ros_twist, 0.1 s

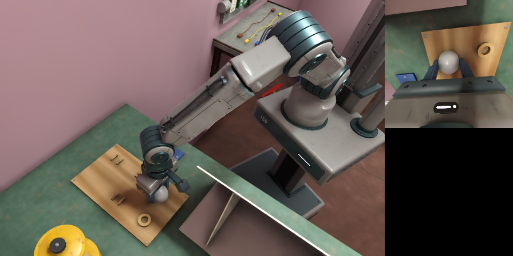R 628 3 23, -1 0 -100, 93 37 -1, 50. Camera 791 342 738, -39 -53 -75, -85 52 9

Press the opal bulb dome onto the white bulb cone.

twist: {linear: {x: -0.012, y: -0.012, z: 0.119}, angular: {x: 0.00, y: 0.00, z: 0.00}}
gripper: {position: 0.040}
